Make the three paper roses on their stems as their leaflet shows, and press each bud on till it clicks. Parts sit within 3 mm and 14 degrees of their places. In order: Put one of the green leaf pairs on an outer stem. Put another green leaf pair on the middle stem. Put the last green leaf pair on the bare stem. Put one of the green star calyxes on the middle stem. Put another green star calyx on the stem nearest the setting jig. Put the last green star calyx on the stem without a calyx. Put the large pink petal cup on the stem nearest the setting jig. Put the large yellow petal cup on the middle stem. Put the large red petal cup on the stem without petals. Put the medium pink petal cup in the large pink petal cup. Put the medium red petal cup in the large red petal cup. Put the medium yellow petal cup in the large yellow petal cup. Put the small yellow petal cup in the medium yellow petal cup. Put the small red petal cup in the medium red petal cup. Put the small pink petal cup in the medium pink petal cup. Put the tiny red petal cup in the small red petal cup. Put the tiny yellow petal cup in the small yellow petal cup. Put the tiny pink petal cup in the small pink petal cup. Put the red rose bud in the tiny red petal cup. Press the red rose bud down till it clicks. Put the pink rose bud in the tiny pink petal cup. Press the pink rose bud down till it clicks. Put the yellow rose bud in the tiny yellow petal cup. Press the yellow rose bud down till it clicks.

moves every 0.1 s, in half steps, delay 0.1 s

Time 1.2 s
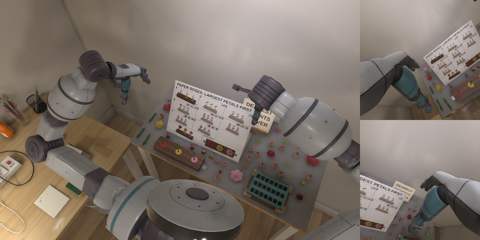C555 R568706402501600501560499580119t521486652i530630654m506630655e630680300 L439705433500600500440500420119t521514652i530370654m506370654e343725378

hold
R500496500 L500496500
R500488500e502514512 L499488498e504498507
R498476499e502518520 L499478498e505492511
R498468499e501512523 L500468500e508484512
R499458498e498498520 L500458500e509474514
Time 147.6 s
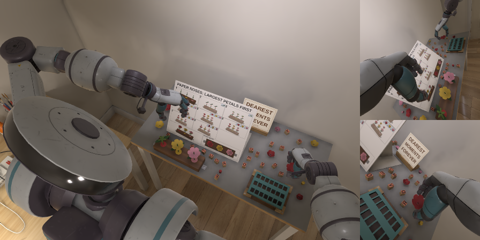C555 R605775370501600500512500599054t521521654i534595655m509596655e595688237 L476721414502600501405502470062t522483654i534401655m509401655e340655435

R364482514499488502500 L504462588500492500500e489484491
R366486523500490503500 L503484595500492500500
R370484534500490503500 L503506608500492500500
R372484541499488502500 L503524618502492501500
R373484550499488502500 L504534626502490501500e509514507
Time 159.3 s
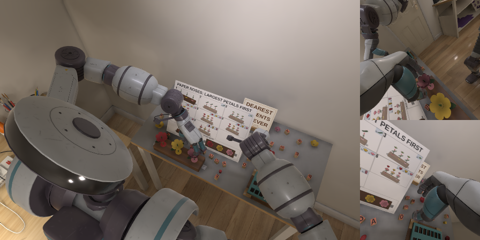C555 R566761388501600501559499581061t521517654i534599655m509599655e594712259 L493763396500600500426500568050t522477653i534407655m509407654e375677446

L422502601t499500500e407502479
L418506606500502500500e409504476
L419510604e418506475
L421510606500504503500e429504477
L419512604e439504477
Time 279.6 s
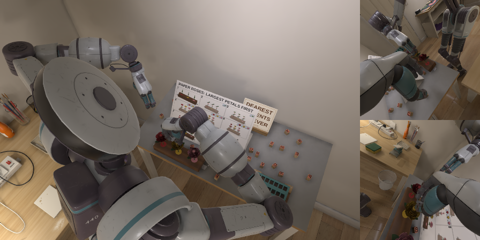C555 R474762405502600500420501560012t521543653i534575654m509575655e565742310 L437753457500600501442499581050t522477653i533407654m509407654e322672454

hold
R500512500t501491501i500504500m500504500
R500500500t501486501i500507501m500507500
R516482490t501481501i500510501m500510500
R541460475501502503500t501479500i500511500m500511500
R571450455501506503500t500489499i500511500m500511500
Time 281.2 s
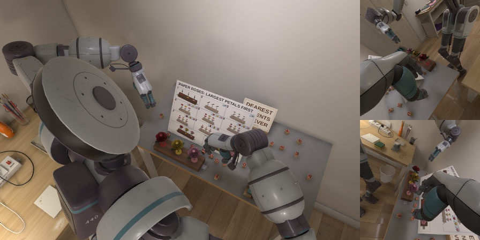C555 R525746373501600501429500570050t521522654i534593655m509593655e577717252 L437753457500600501442499581050t522477653i533407654m509407654e322672454

L499502502
hold
hold
hold
hold
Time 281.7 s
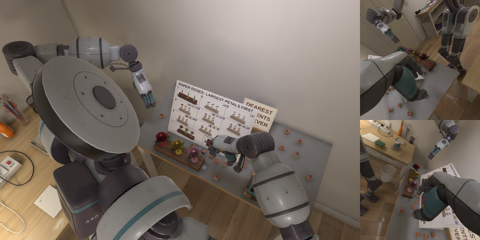C555 R528747371501600500429500570050t521522654i534593655m509593655e577715249 L437753457500600500442499581050t522477653i533407654m509407654e322672454

hold
hold
hold
hold
hold
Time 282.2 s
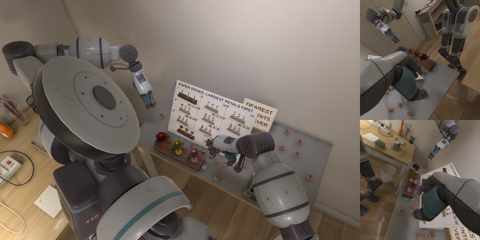C555 R528747371501600500429501570050t521522654i534593655m509593655e577715249 L437753457500600501442499581050t522477653i533407654m509407654e322672454

hold
hold
hold
hold
hold
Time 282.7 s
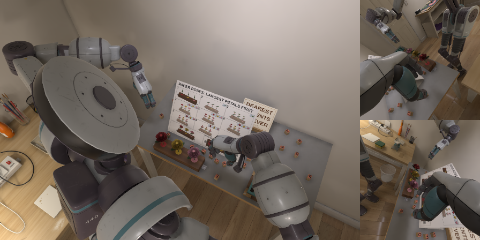C555 R528747371501600500429501570050t521522654i534593655m509593655e577715249 L437753457500600501442499581050t522477653i533407654m509407654e322672454

done
